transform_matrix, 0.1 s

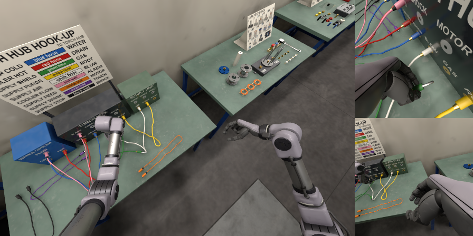R 420 -242 278, -28 63 -72, 95 27 -14, 23, tips 15 28 124, 22 66 125, 5 66 125, -11 40 66, -27 38 59. L 520 392 56, 41 -31 -86, 52 -69 50, 11, tips 14 -33 124, 21 -58 125, 5 -59 125, -12 -43 56, -28 -40 51. Base. Head 0 64. Camera 222 0 873, 44 0 -90, 0 -100 0
right matrix: -0.100 0.953 -0.284 0.420 0.725 0.266 0.635 -0.242 0.681 -0.142 -0.718 0.278; gripper: 0.023; thumb: 0.015 0.028 0.124; index: 0.022 0.066 0.125; middle: 0.005 0.066 0.125; ring: -0.011 0.040 0.066; little: -0.027 0.038 0.059
left matrix: 0.753 0.518 0.405 0.520 0.647 -0.695 -0.315 0.392 0.119 0.499 -0.858 0.056; gripper: 0.011; thumb: 0.014 -0.033 0.124; index: 0.021 -0.058 0.125; middle: 0.005 -0.059 0.125; ring: -0.012 -0.043 0.056; little: -0.028 -0.040 0.051
base: 0.000 0.000 0.000
head: 0.000 1.116

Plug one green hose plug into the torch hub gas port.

right index: 0.023 0.066 0.125; middle: 0.005 0.066 0.126; ring: -0.012 0.040 0.066
left matrix: 0.736 0.533 0.417 0.526 0.666 -0.683 -0.300 0.398 0.125 0.499 -0.858 0.056; gripper: 0.000; thumb: 0.016 -0.042 0.122; index: 0.022 -0.053 0.123; middle: 0.005 -0.055 0.123; little: -0.027 -0.039 0.051
head: 0.001 1.116
